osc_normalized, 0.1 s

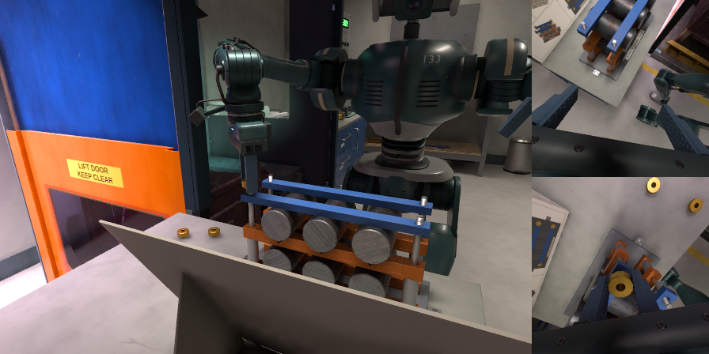R 545 -207 211, -2 1 -100, -71 -71 1, 31. L 384 227 304, 17 -53 -83, -95 -31 0, 110. Base. Camera 1044 106 417, -83 -46 -31, -48 88 -2

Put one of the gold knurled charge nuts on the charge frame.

[-0.003, -0.009, -0.004, 0.000, 0.000, 0.000, 0.99, 0.000, 0.000, 0.000, 0.000, 0.000, 0.000, -1.00, 0.000, 0.000, 0.000]
